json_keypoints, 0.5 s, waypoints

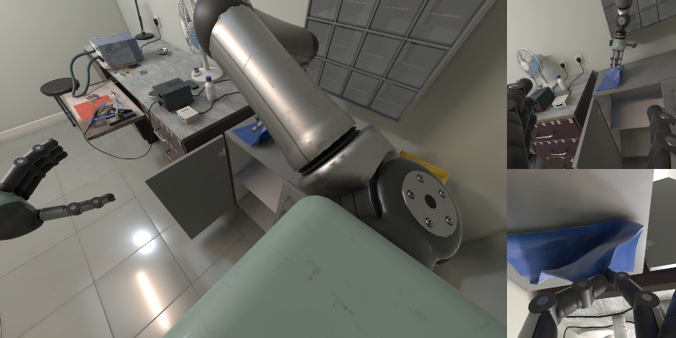R 530 -559 929, 38 -7 -92, 18 98 -1, 0, tips 0 7 133, 23 104 128, 0 18 150, -23 49 147. L 528 50 1088, 22 -97 -8, -89 -16 -43, 126, tips 0 76 145, 23 -74 147, 0 -74 147, -23 -74 147. Camera 110 -53 1392, 45 -44 -78, -69 -72 0
{"right": {"points": [484.4, -550.3, 1039.4, 527.7, -569.0, 928.6, 531.3, -549.3, 928.5], "thumb": [0.0, 7.5, 133.3], "index": [23.0, 103.6, 128.3], "middle": [0.0, 17.7, 149.7], "ring": [-23.0, 48.8, 146.9]}, "left": {"points": [501.6, 166.9, 1097.6, 462.6, 38.4, 1056.3, 592.5, 62.0, 1118.9], "thumb": [0.0, 75.8, 144.9], "index": [23.0, -74.1, 146.5], "middle": [0.0, -74.1, 146.5], "ring": [-23.0, -74.1, 146.5]}}

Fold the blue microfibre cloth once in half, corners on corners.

{"right": {"points": [543.3, -527.2, 1039.7, 582.8, -541.2, 926.8, 585.9, -521.0, 927.2], "thumb": [0.0, 12.5, 130.6], "index": [23.0, 104.9, 126.9], "middle": [0.0, 5.7, 146.1], "ring": [-23.0, 48.5, 147.0]}, "left": {"points": [501.6, 167.3, 1097.5, 462.7, 38.7, 1056.2, 592.6, 62.3, 1118.9]}}
